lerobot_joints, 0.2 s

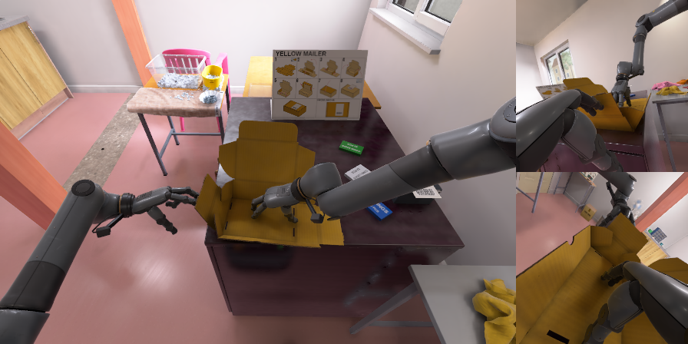R joints 94 49 -131 104 52 6 28, 523 -48 875, 7 4 -100, 20 98 5, 96, tips 17 -18 118, 29 107 123, 6 107 125, -13 40 67. L joints 4 36 1 94 110 -75 -52, 494 208 922, -9 -69 -72, -53 65 -55, 94, tips 16 9 123, 29 -102 125, 6 -102 124, -13 -40 67. Torso joints 720. Base. Head 0 46. Camera 128 0 1476, 70 0 -72, 0 -100 0
{"right_j1.pos": 93.7, "right_j2.pos": 48.7, "right_j3.pos": -131.0, "right_j4.pos": 104.2, "right_j5.pos": 51.7, "right_j6.pos": 6.1, "right_j7.pos": 28.4, "right_grip.pos": 100, "right_thumb_x.pos": 16.6, "right_thumb_y.pos": -17.8, "right_thumb_z.pos": 118.4, "right_index_x.pos": 29.1, "right_index_y.pos": 106.5, "right_index_z.pos": 123.2, "right_middle_x.pos": 5.6, "right_middle_y.pos": 106.8, "right_middle_z.pos": 124.6, "right_ring_x.pos": -13.1, "right_ring_y.pos": 40.5, "right_ring_z.pos": 66.6, "left_j1.pos": 4.3, "left_j2.pos": 36.3, "left_j3.pos": 1.1, "left_j4.pos": 93.6, "left_j5.pos": 109.9, "left_j6.pos": -75.4, "left_j7.pos": -52.4, "left_grip.pos": 98, "left_thumb_x.pos": 16.3, "left_thumb_y.pos": 8.6, "left_thumb_z.pos": 123.2, "left_index_x.pos": 28.7, "left_index_y.pos": -102.5, "left_index_z.pos": 124.7, "left_middle_x.pos": 5.6, "left_middle_y.pos": -101.9, "left_middle_z.pos": 124.4, "left_ring_x.pos": -13.1, "left_ring_y.pos": -40.4, "left_ring_z.pos": 66.6, "t1.pos": 719.6, "forward.pos": 0.0, "left.pos": 0.0, "turn_left.pos": 0.0, "pan.pos": 0.0, "tilt.pos": 45.9}

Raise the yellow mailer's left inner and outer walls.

{"right_j1.pos": 94.2, "right_j2.pos": 47.1, "right_j3.pos": -132.3, "right_j4.pos": 103.1, "right_j5.pos": 52.4, "right_j6.pos": 5.9, "right_j7.pos": 29.4, "right_grip.pos": 100, "right_thumb_x.pos": 16.6, "right_thumb_y.pos": -16.8, "right_thumb_z.pos": 118.8, "right_index_x.pos": 28.6, "right_index_y.pos": 106.5, "right_index_z.pos": 123.2, "right_middle_x.pos": 5.6, "right_middle_y.pos": 102.4, "right_middle_z.pos": 125.7, "right_ring_x.pos": -13.1, "right_ring_y.pos": 40.5, "right_ring_z.pos": 66.4, "left_j1.pos": 7.6, "left_j2.pos": 36.3, "left_j3.pos": -1.6, "left_j4.pos": 94.6, "left_j5.pos": 107.7, "left_j6.pos": -77.0, "left_j7.pos": -55.9, "left_grip.pos": 99, "left_thumb_x.pos": 16.5, "left_thumb_y.pos": 8.7, "left_thumb_z.pos": 123.4, "left_index_x.pos": 28.6, "left_index_y.pos": -102.2, "left_index_z.pos": 124.1, "left_middle_x.pos": 5.6, "left_middle_y.pos": -101.9, "left_middle_z.pos": 124.4, "left_ring_x.pos": -13.2, "left_ring_y.pos": -40.4, "left_ring_z.pos": 66.5, "t1.pos": 719.1, "forward.pos": -0.1, "left.pos": 0.0, "turn_left.pos": 0.0, "pan.pos": 0.0, "tilt.pos": 45.9}
